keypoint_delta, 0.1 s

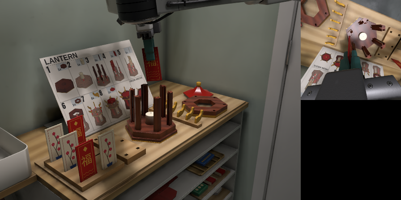R 0 264 1040, 14 99 -3, -20 0 -98, 6. Base. Camera 527, 0 38 93, 100 1 0

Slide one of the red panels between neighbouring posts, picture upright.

R500502500498500494501500506 B500500500
